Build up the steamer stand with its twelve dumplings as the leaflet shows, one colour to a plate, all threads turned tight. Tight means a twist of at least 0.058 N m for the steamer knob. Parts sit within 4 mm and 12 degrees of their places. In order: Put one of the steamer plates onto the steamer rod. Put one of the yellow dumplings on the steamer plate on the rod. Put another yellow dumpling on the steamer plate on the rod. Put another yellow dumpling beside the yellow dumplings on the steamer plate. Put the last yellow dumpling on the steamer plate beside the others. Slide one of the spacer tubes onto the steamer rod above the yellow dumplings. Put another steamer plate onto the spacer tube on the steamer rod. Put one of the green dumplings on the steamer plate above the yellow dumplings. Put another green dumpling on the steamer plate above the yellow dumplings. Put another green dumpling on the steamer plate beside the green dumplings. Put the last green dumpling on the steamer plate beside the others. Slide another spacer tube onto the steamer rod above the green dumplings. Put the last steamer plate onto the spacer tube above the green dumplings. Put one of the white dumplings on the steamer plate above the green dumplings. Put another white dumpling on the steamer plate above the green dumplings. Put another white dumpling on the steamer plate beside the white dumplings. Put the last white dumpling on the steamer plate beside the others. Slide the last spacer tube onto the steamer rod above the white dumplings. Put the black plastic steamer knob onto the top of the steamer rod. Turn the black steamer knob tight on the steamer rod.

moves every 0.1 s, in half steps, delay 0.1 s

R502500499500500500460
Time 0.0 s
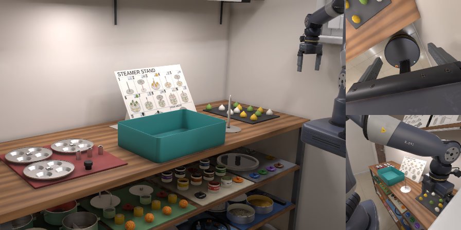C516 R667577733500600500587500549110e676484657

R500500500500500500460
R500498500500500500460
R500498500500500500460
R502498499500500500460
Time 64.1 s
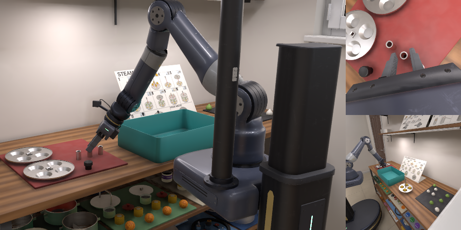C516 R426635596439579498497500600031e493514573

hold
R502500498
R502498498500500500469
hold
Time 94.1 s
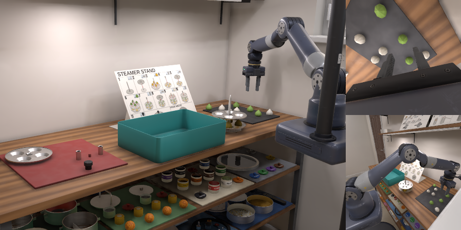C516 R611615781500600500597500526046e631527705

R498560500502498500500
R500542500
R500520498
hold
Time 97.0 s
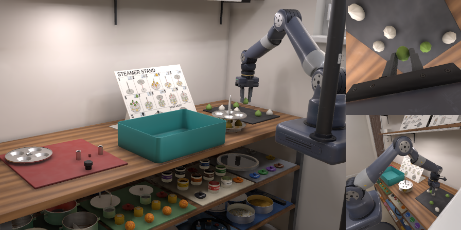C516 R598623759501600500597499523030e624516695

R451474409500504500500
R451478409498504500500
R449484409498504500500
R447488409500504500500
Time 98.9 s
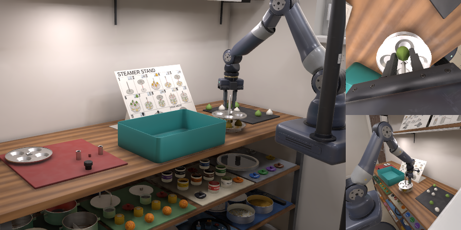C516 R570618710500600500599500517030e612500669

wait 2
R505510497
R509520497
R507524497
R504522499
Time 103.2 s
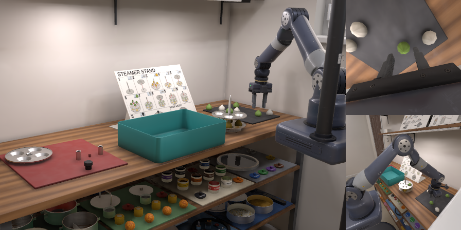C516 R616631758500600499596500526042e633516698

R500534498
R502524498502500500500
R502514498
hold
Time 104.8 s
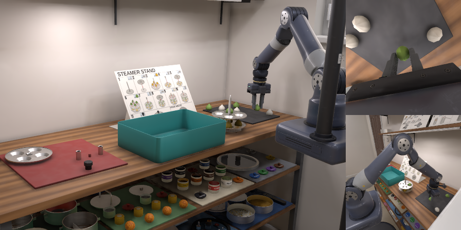C516 R612629754500600500595500531030e632514697

R433444447500472500500
R430450445500468500500
R430454443500466500500
R428460442498466500500
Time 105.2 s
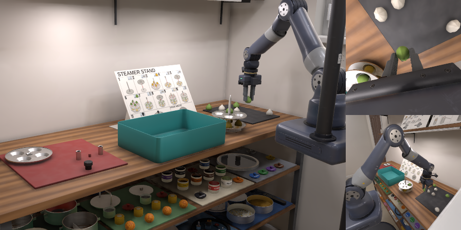C516 R597617743500600501586499552030e626505686

R428468442498466500500
R428474440500464502500
R429478436500464502500
R429484434500466500500
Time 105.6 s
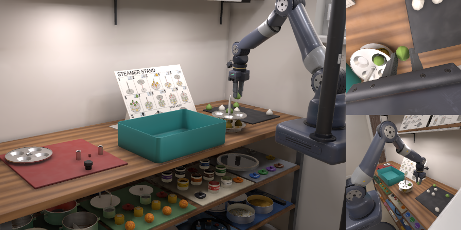C516 R581611730500600500569500572030e620501676

R428492430500466500500
R432504427500466502500
R437514423498468502500
R450524428498474500500
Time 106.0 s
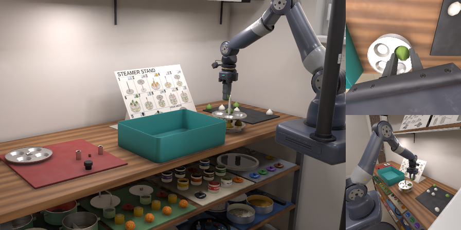C516 R566610715500600501548499588030e613499669

R461530435500480500500
R477528450500488502500
R489522464500494502500
R498512484
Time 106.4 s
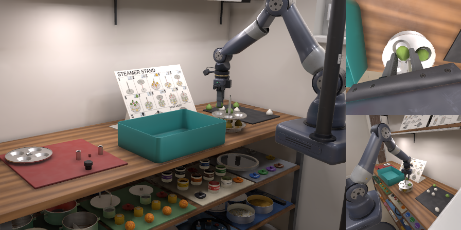C516 R558617702500600500536500593030e607501664

R501504494500498500500
hold
R502498500
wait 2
R504498501
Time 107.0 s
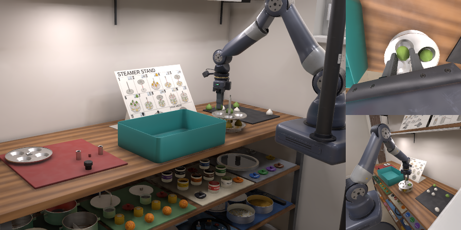C516 R557618701500600500535500594030e606501664

R504498503
hold
hold
hold
R504512501
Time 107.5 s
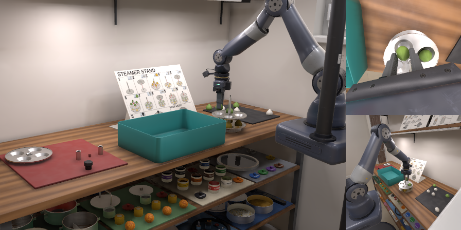C516 R558618701500600500535500594030e606501664

R506524501
R504526501
R502520500
R502514498
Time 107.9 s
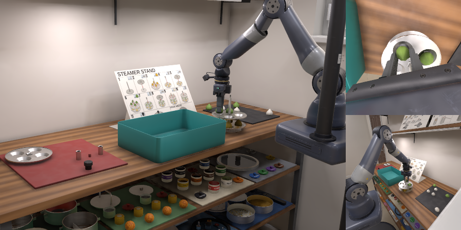C516 R558622701500600500535500594030e605503665

R502508500500500500511
hold
hold
R502498498
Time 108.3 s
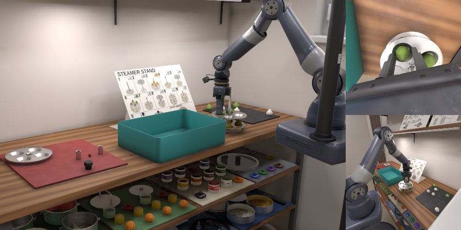C516 R558624701500600500535500594041e603504666

hold
hold
R502472500
R501446508500502502500
R500442540501504504500
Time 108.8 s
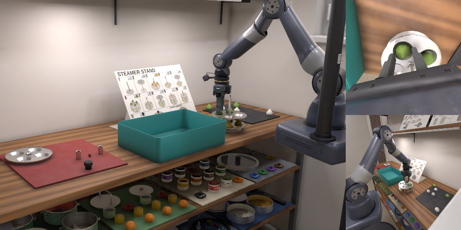C516 R558620702500600500535500594041e604503666

R496454576501508504500
R495474600503512507500
R495492609505516509500
R495506609506518511500
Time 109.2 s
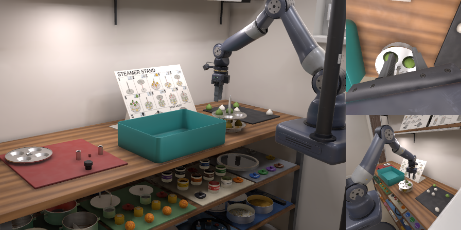C516 R557612719496600502542500591041e608503670

R495512611506520513505
R497516609508520513500
R499520611510522512500
R498524607508522511500
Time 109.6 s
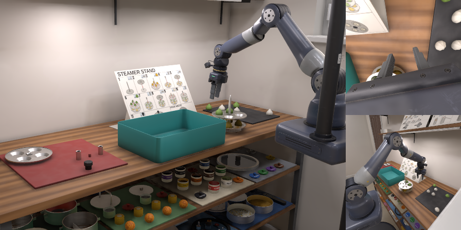C516 R555616743488599508555500583046e608512682

R497528609508522511500
R498532607510520512500
R498534603511520510500
R497534597509518509500
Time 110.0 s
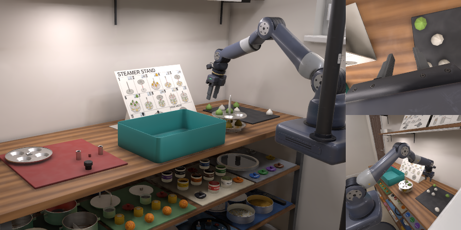C516 R554622767482597516568500574046e608526694

R497532585509514507500
R498526564507508505500
R497518544504504503500
R499508522
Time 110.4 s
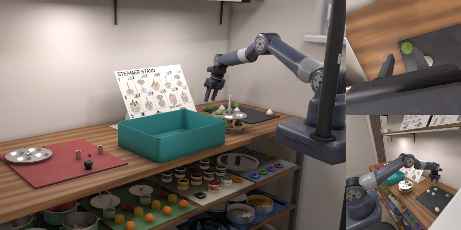C516 R554629784480595522574500567046e607543703

R501502504
hold
hold
hold
hold
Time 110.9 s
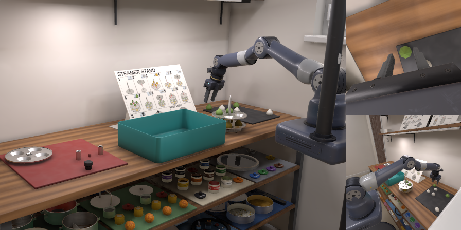C516 R554630786480595523574500567046e607547704

R500498498
hold
R500498498
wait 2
R502518500500502500494
R502536502
R502538502
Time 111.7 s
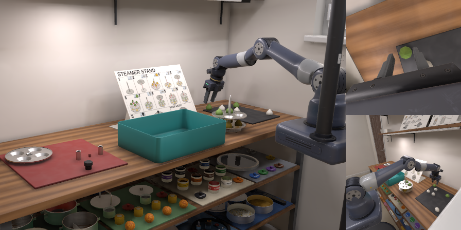C516 R553633786480595523575500566040e607548704

R502528500
R502518498
R502508498
hold
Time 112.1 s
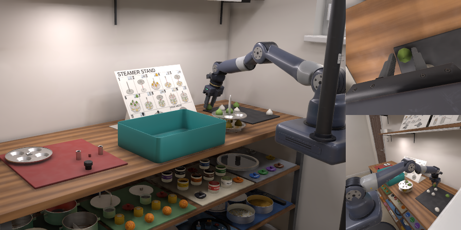C516 R553638787480595523575500566040e606553705

R502500498
R502498500500500500489
hold
hold
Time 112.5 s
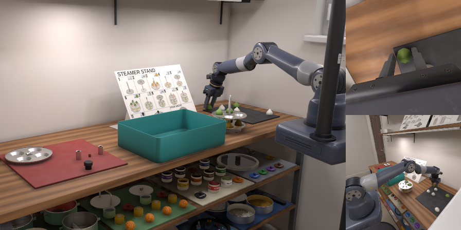C516 R553639787480595523575500566035e606554705

R500498498
hold
hold
hold
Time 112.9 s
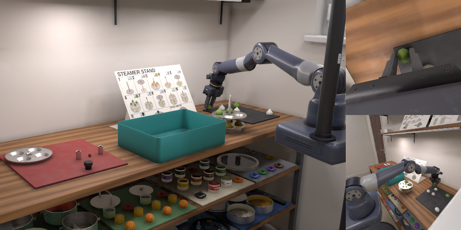C516 R553639787480595523575500566030e606554705

R503472494
R508446489
R518434464
R532440436
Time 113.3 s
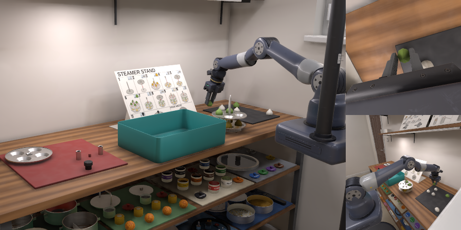C516 R554631785480595523575500566029e607548704

R539444415
R545458408500502500500
R545468404
R546472402
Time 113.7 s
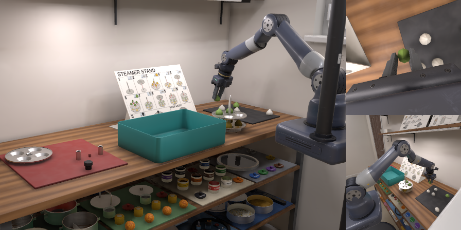C516 R563621766480595524575500566029e612522694

R544476402498502500500
R544478402
R544480400500502500500
R544484400
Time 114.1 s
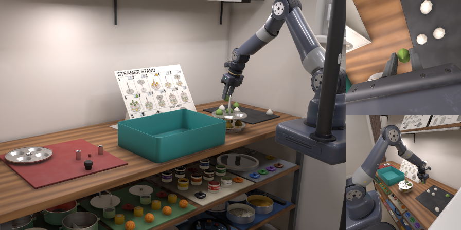C516 R572616744480595524576500565029e618505681

R540486399498502500500
R538488399
R532492396
R527498393500502498500
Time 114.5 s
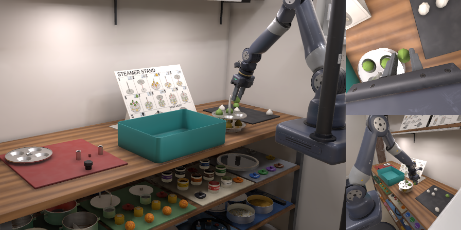C516 R580613725480595524577500564029e624493667

R511506403
R497512415498500500500
R485516439
R479518464
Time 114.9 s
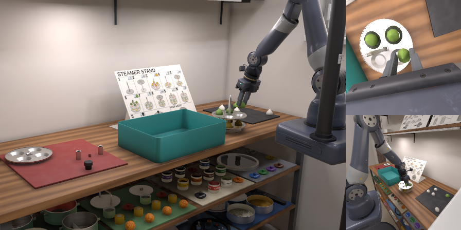C516 R582615701481595524577500563029e626488656

R484512483
hold
hold
hold
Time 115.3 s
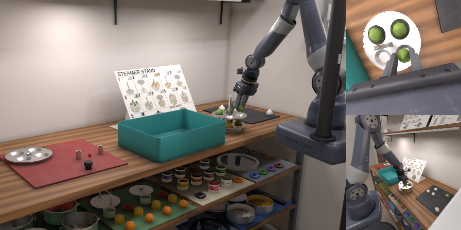C516 R579617698481595524577500563029e623489655

hold
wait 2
R502500502
hold
hold
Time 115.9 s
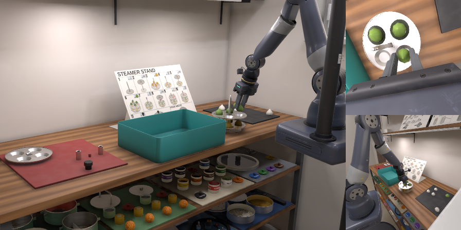C516 R580617699481595524577500563029e623489655

hold
R500512498
R500526498
R500528498
R502522498
